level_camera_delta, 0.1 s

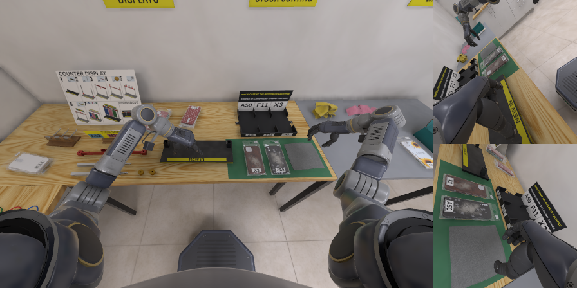R 484 552 428, 0 100 0, -78 0 63, 48, tips 15 18 124, 21 81 125, 4 81 125, -13 83 122, -28 84 109. L -125 534 352, 0 100 0, -100 0 0, 72, tips 15 12 123, 16 -106 124, 6 -43 74, -10 -40 66, -21 -39 60. Base. Head 0 53. Camera 655, 0 80 60, 100 0 0

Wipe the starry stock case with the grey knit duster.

R500500500500500500508t500494501i500501500m500502500r500499500l500500500 L500500500500500500501t500500500i500499500m500500499l500500500 B500500500 E501500
